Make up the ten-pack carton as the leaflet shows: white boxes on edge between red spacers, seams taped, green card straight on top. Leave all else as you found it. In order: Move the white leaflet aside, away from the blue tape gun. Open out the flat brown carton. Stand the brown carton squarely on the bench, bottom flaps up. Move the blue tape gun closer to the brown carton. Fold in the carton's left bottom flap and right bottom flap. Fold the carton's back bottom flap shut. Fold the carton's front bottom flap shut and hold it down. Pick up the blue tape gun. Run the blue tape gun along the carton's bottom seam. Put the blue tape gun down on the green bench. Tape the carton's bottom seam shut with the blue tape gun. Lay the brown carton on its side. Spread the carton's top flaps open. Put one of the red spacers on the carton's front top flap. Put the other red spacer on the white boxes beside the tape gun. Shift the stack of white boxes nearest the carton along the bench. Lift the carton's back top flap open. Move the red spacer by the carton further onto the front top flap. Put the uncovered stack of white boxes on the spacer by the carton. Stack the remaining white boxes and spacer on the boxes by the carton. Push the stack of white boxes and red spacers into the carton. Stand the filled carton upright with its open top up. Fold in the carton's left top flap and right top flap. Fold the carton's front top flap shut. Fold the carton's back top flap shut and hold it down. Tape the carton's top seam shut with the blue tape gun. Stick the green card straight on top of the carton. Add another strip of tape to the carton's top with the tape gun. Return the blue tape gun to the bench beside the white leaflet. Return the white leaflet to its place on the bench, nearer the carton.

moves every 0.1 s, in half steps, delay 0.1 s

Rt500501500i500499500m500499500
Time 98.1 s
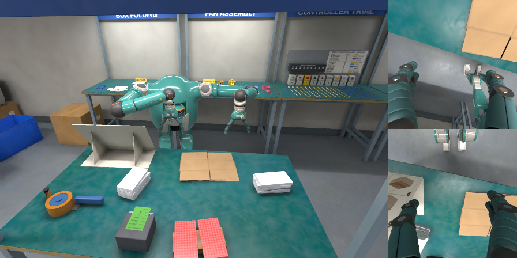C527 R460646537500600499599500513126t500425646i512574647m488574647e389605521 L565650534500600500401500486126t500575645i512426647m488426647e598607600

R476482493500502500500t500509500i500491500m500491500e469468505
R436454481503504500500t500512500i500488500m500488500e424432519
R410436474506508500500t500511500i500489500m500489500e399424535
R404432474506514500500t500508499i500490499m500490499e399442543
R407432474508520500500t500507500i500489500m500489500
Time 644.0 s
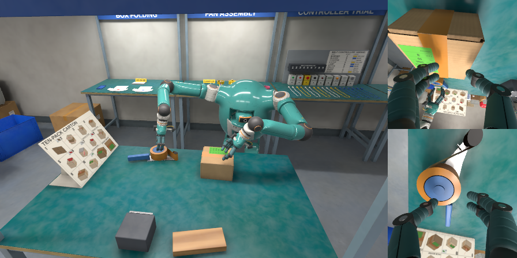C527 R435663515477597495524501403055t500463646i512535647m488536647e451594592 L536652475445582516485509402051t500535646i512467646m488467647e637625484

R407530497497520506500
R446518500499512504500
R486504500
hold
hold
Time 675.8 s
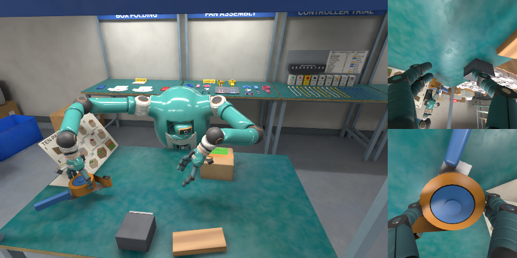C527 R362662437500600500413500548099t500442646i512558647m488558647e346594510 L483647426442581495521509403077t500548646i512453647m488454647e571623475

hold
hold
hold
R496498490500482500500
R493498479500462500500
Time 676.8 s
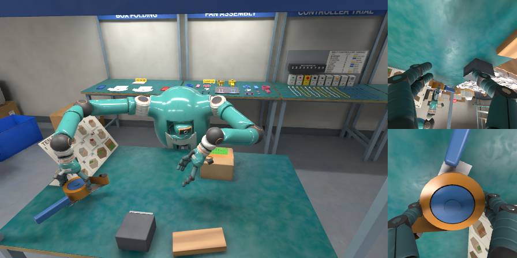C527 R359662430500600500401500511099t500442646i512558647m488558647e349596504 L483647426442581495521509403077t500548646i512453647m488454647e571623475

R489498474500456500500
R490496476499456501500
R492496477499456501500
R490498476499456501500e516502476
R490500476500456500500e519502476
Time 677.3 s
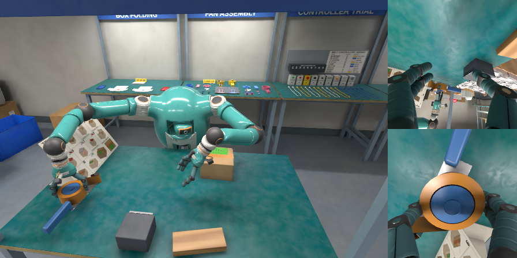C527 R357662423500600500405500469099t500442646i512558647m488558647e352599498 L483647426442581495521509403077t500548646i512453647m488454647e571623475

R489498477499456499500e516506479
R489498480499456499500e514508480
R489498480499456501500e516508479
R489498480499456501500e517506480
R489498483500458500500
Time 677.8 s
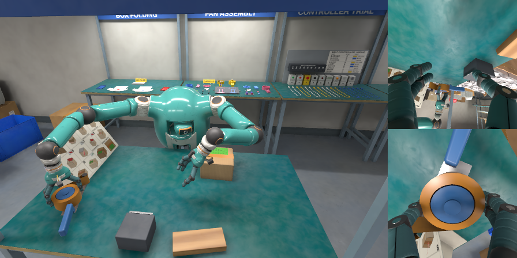C527 R354663417500600500426500432099t500442646i512558647m488558647e357601492 L483647426442581495521509403077t500548646i512453647m488454647e571623475

R489500486500458500500
R487502490499456499500
R486502494499456499500
R484502501499456501500
R486502506499456501500
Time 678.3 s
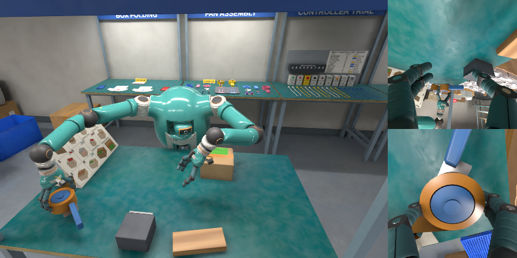C527 R350664414501600500460500408099t500442646i512558647m488558647e361603488 L483647426442581495521509403077t500548646i512453647m488454647e571623475

R484504510500456500500
R483504514500456500500
R482504518500456500500
R483504520499456499500
R483506520500458497500e486492517
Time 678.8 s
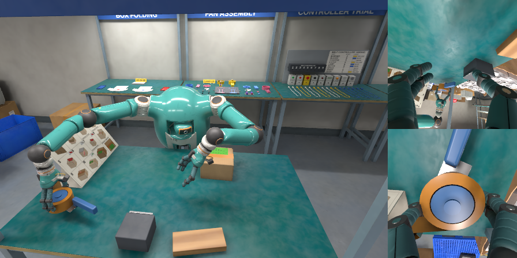C527 R346665417500600500502500400099t500442646i512558647m488558647e358604491 L483647426442581495521509403077t500548646i512453647m488454647e571623475

R484506518501460499500e489496517
R487512515500466500500e487504515
R491524514500474500500e489510511
R496536507e496514504
R499542501e501516499
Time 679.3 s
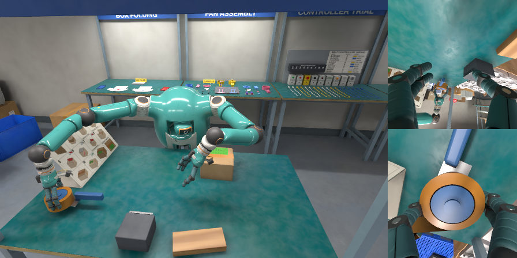C527 R342670421501600500536499407099t500442646i512558647m488558647e354605495 L483647426442581495521509403077t500548646i512453647m488454647e571623475

R500526500500500500500
hold
R501496501
hold
hold
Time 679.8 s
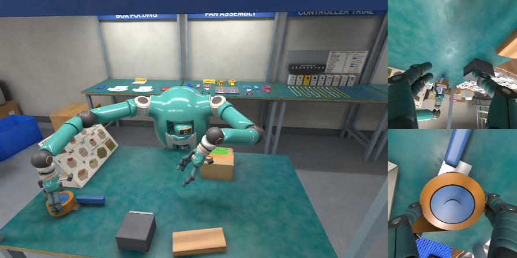C527 R342676421501600499537499407099t500442646i512558647m488558647e354607495 L483647426442581495521509403077t500548646i512453647m488454647e571623475

R500502500
R500506500
R501508499
R500498500
R501496501
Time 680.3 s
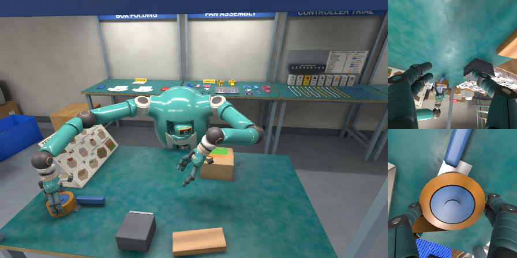C527 R342677421501600499537499407099t500442646i512558647m488558647e354608494 L483647426442581495521509403077t500548646i512453647m488454647e571623475

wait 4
Rt500524500i500480501
R500500500t500512501i500490501m500490501
Rt500499500i500501500m500501500
Rt500499500i500502500m500502500
Rt500498500i500503500m500503500
Rt500497500i500503500m500503500
Rt500491500i500508500m500508500
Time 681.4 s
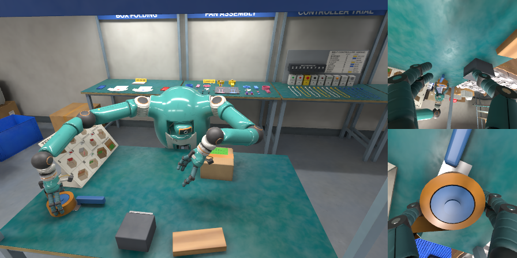C527 R342677421501600500537499407105t500439646i512561647m488561647e354608494 L483647426442581495521509403077t500548646i512453647m488454647e571623475

Rt500487500i500509501m500509501
Ri500509500m500509500
Ri500506500m500506500
hold
hold
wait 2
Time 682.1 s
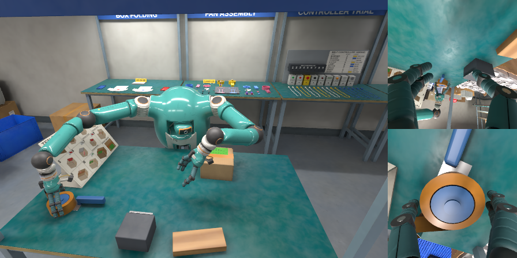C527 R342677421501600500537499407126t500425646i512574647m488574647e354608494 L483647426442581495521509403077t500548646i512453647m488454647e571623475

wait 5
R500480500
R500446500
R500422500
R503416500500498500500
R506412497499498501500
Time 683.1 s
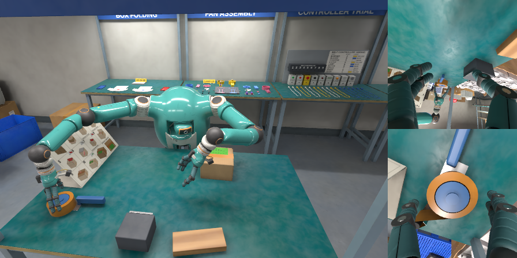C527 R342664421501600499537499407126t500425646i512574647m488574647e354602495 L483647426442581495521509403077t500548646i512453647m488454647e571623475

R509404492496498501500
R510398490494498503500
R513396490494498503500e514456497
R511396492494498503500e518452493
R511398492494496503500
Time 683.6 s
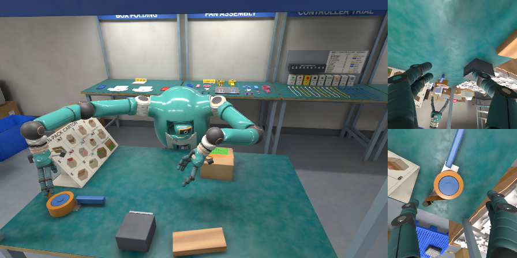C527 R344640419499600495539496408126t500425646i512574647m488574647e356593495 L483647426442581495521509403077t500548646i512453647m488454647e571623475

R513400490496496504500
R513398490496498504500
R513396490494498503500
R511398489494496503500
R509428492
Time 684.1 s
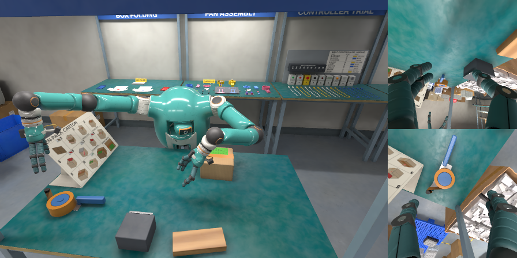C527 R347611417497599490542492410126t500425646i512574647m488574647e365581490 L483647426442581495521509403077t500548646i512453647m488454647e571623475

R506470497499500501500
hold
hold
hold
B498498500
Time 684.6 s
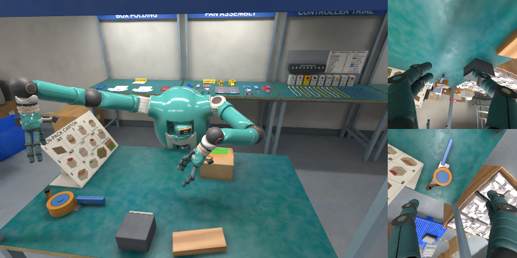C527 R348602416496599488543491410126t500425646i512574647m488574647e372576487 L483647426442581495521509403077t500548646i512453647m488454647e571623475

R500500500 B493494500
B487487500
B481481500
B475476500
B470472501
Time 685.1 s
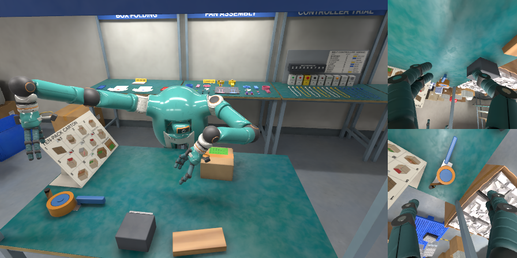C527 R344602421496599488543491410126t500425646i512574647m488574647e367576492 L478647431442581495521509403077t500548646i512453647m488454647e566623480

B467468501
B466467500
B465466500
B465466500
B467468501
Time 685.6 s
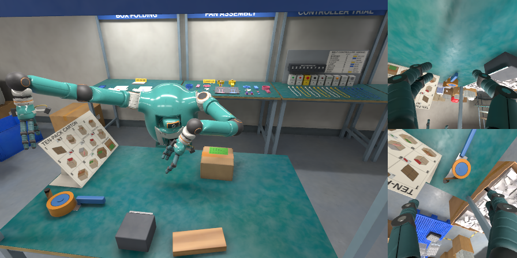C527 R326602439496599488543491410126t500425646i512574647m488574647e350576510 L461647450442581495522509403077t500548646i512453647m488454647e549623498

B471472501
B475476500
B480480500
B485486500
B491492500
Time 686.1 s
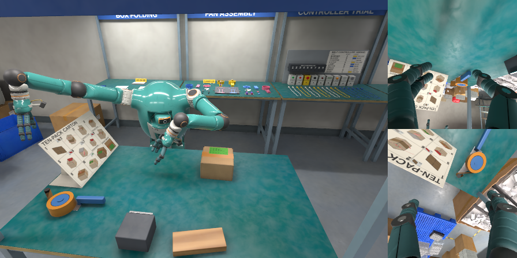C527 R311601455496599488543491410126t500425646i512574647m488574647e335576526 L446647466442581495522509403077t500548646i512453647m488454647e534623514

hold
hold
hold
hold
hold
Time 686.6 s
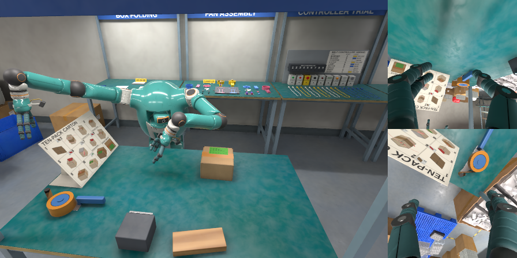C527 R310602457496599488543491410126t500425646i512574647m488574647e333576528 L444647467442581495522509403077t500548646i512453647m488454647e532623516

hold
hold
R501500513494514497500t500502500i500498500m500497500
R501500530490526493500t500511500i500489500m500489500
R498500544486536489500t500511500i500489500m500489500
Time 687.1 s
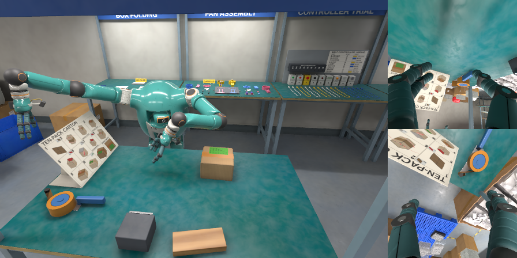C527 R310602458496599487539489409126t500426646i512573647m488573647e329577531 L444647468442581495522509403077t500548646i512453647m488454647e532623516

R503498551483546483500t500510499i500490499m500490499
R505498557483550480500t500507499i500490499m500490499
R505498559485552479500t500506499i500490499m500490499
R505500559486552474500t500506500i500489500m500489500
R504500558487552473500t500506500i500488500m500488500
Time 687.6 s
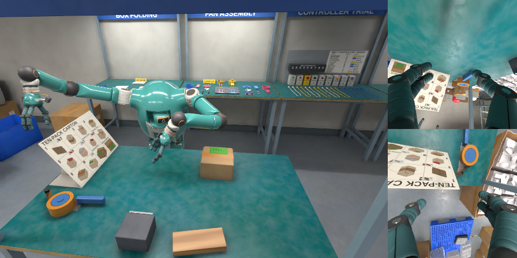C527 R311601472502596472495472404098t500441645i512556646m488556647e309582553 L444647468442581495522509403077t500548646i512453647m488454647e532623516

R502500557489552472500t500507500i500487500m500487500
R504504555492550469500t500508500i500488500m500488500
R505506557493550467500t500509500i500488500m500488500
R504508555495550466500t500509500i500488500m500488500
R504512555496548465500t500509500i500489500m500489500
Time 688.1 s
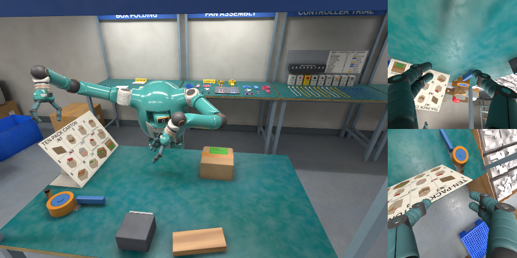C527 R312602487511591459444472422070t500451645i512538647m488538647e301585577 L444647468442581495522509403077t500548646i512453647m488454647e532623516

R504516555499546465500t500509500i500495500m500495500e494516579
R505516554500546463500t500512500i500496500m500496500
R505516551502546462500t500512500
R504516552504544462500t500504499i500494499m500494499
R507516552506544460500t500502500i500499500m500499500
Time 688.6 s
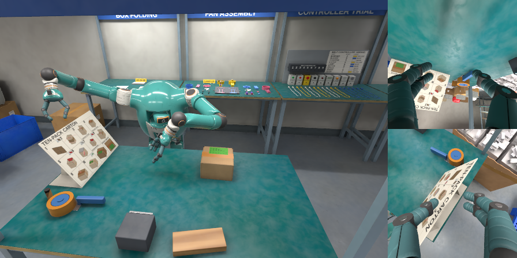C527 R314606502521584451410497457045t500467646i512529647m488529647e300588599 L444647468442581495522509403077t500548646i512453647m488454647e532623516

R505516551507544459500t500505499i500497499m500497499
R504516550509542460500t500513497i500493498m500493498
R505516551510540459500t500501500i500501500m500501500
R505516551512540458500t500498501i500503501m500503501e519518557
R504512538510530468500
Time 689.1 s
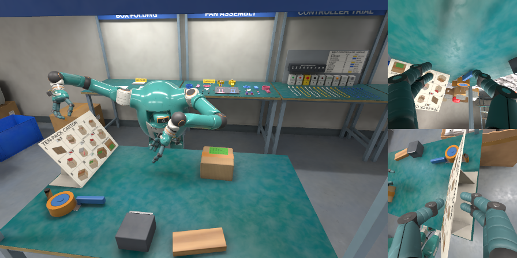C527 R316611518532577445408539501032t500474644i512524645m488524645e305592621 L444647468442581495522509403077t500548646i512453647m488454647e532623516

R501506518504514484500i500503501m500503501
R500500503
hold
hold
R507522484
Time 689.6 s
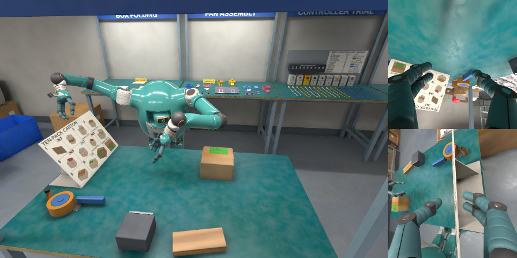C527 R316612521535575444413549512039t500471645i512527647m488527647e307593623 L444647468442581495522509403077t500548646i512453647m488454647e532623516

R514542472501502501500
R517546469
R519542470
R517538472
R516536473
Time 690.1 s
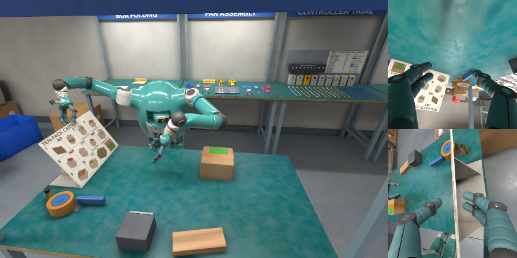C527 R320621515534576445413548513039t500471645i512528647m488528647e305592620 L444647468442581495522509403077t500548646i512453647m488454647e532623516

R510522485
hold
hold
Rt500504500i500496500m500495500
Rt500505500i500495500
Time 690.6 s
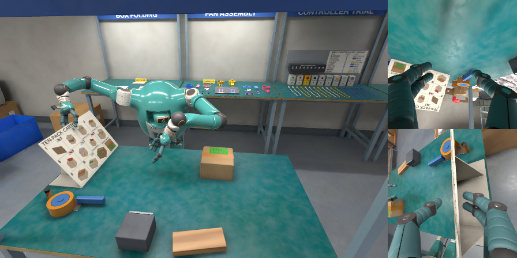C527 R322626511534576444413548513039t500471645i512528647m488528647e304591618 L444647468442581495522509403077t500548646i512453647m488454647e532623516

Ri500495500m500495500
Rt500505500i500495500m500495500
Rt500504500i500495500m500495500
Rt500504500i500495500m500495500
Rt500504500i500495500m500495500
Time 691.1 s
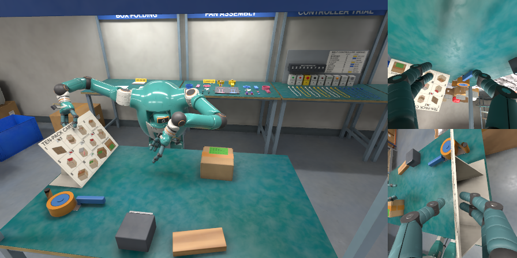C527 R322626511534576444413548513025t500478645i512521647m488521647e305591618 L444647468442581495522509403077t500548646i512453647m488454647e532623516

Rt500504500i500495500m500495500
Rt500504500i500495500m500495500
Rt500504500i500495500m500494500
Rt500504501i500494500m500499500
Rt500504500i500494499
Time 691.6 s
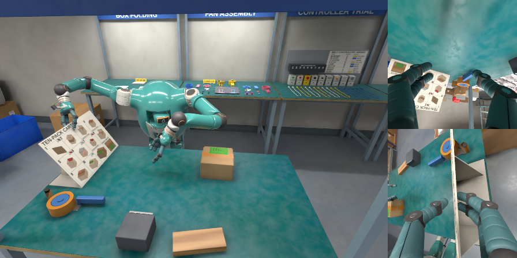C527 R322626511534576444413548513012t500484645i512514647m488513647e305591618 L444647468442581495522509403077t500548646i512453647m488454647e532623516

Rt500505500i500499499
Rt500506500
Rt500505500i500501500
Rt500505500
Rt500502499i500497499m500496499
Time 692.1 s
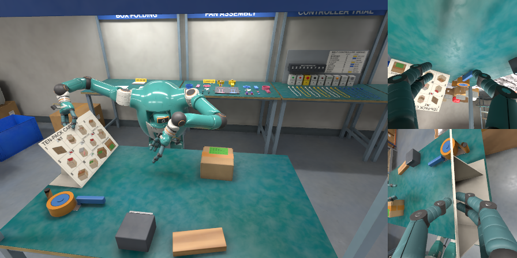C527 R322626511534576444413548513005t500491646i512513647m488514647e305591618 L444647468442581495522509403077t500548646i512453647m488454647e532623516

Rt500508495i500491496m500491496
Rt500515490i500484493m500485493
Rt500519488i500482492m500483492
hold
hold
hold
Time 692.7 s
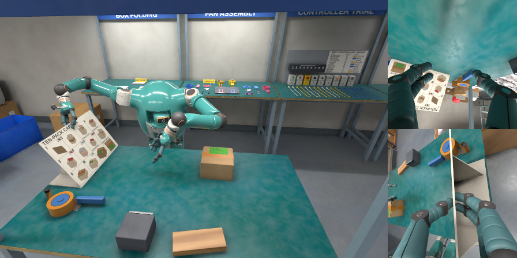C527 R322626511534576444413548513000t500496643i512510645m488510645e304591618 L444647468442581495522509403077t500548646i512453647m488454647e532623516

R500484500
R500466500e497504494
R500450500e494506491
R500436500e494498486
R500428500499500499500
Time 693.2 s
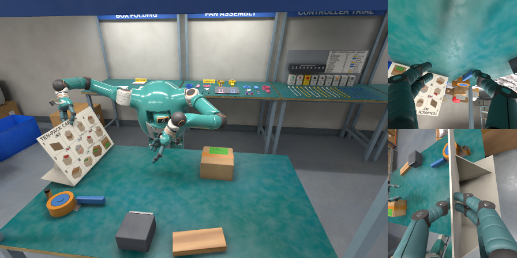C527 R322618511533576444413548513000t500495643i512509645m488510645e304591617 L444646468442581495522509403077t500548646i512453647m488454647e532623516

R500428500
R500426500
R500430500
R500456500
hold
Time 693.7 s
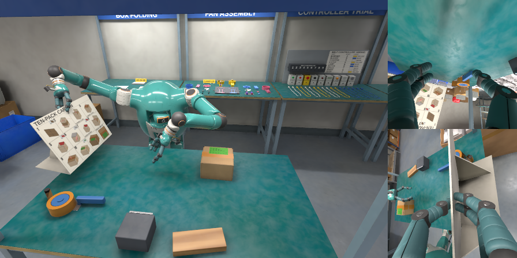C527 R322598511534576444413548513000t500495643i512509645m488510645e303588611 L444647468442581495522509403077t500548646i512453647m488454647e532623516

hold
hold
R516502502500486500500
R531506503500470500500
R537510503500466500500
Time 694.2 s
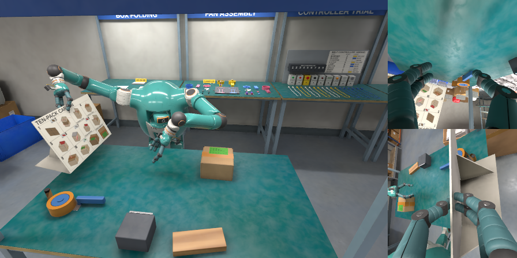C527 R324599512538576447412548506000t500495644i512509645m488510645e302588610 L444647468442581495522509403077t500548646i512453647m488454647e532623516

R537510503499466499500
R537508503499466499500
R537508503500466500500e492506469
R537508503501466499500
R537508503501466499500
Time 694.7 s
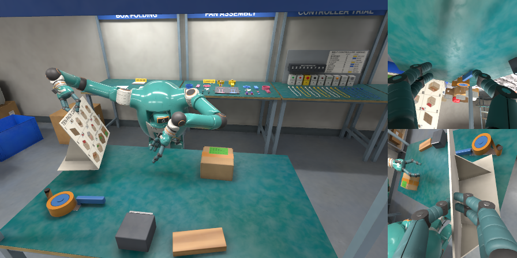C527 R335602513553576462415548477000t500495644i512509645m488510645e301589604 L444647468442581495522509403077t500548646i512453647m488454647e532623516

R538510502500466500500
R538508502500466500500
R537508500500466500500
R535510502501466499500
R537510503501466499500
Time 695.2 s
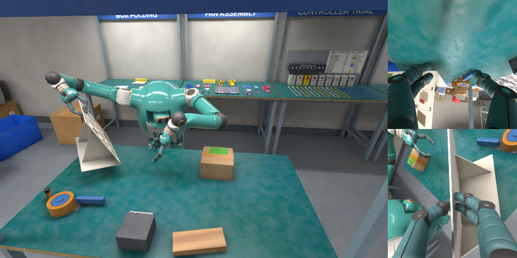C527 R346604514562576481427548451000t500495644i512509645m488510645e299588594 L444647468442581495522509403077t500548646i512453647m488454647e532623516

R537508503500468500500
R538508502499468499500
R538508502500466500500
R538508502500466500500
R538508502501466499500
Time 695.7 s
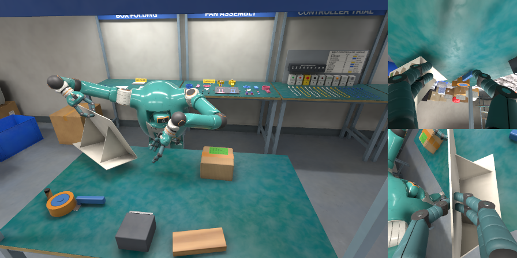C527 R356607515565576502446548430000t500495644i512509645m488510645e300586583 L444647468442581495522509403077t500548646i512453647m488454647e532623516

R538510502501466499500
R538508502500468500500
R538508502500468500500
R538508502500466500500
R540508503500466500500
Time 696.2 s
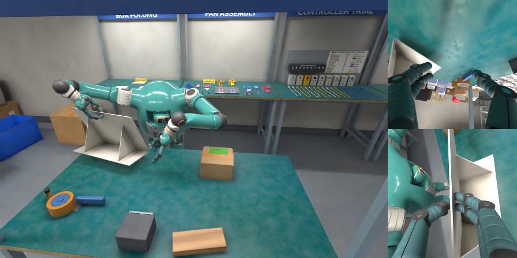C527 R367610516561576523471548417000t500495644i512509645m488510645e302585570 L444647468442581495522509403077t500548646i512453647m488454647e532623516

R540510503501468499500
R533516502501472499500
R523524500500480500500e513496470
R511536500500490500500e506498489
R504540501
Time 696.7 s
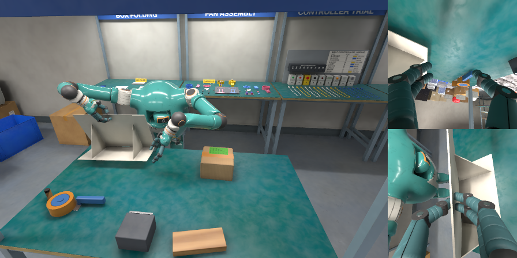C527 R375615517553576538493548413000t500495644i512509645m488510645e306584558 L444647468442581495522509403077t500548646i512453647m488454647e532623516

R500526500500500500500
R500508500
R500500500
hold
hold
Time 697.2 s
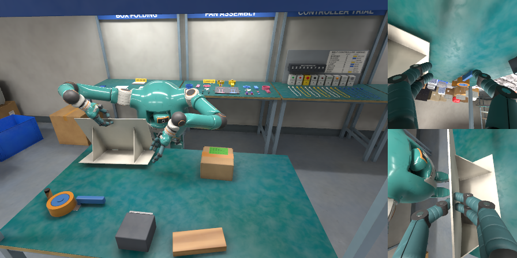C527 R376620517553576538493548412000t500495644i512509645m488510645e306585558 L444647468442581495522509403077t500548646i512453647m488454647e532623516

R500504500
R500508500
R500510500
R497510500
R497510500
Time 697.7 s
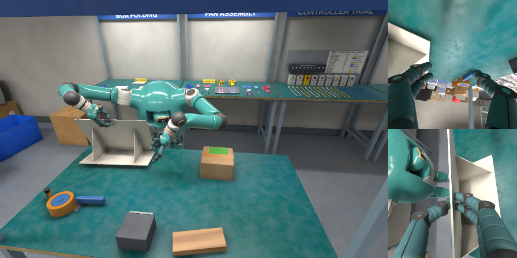C527 R376622517553576538493548412000t500495644i512509645m488510645e306586558 L444647468442581495522509403077t500548646i512453647m488454647e532623516

R500498500
hold
hold
hold
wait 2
R499502493
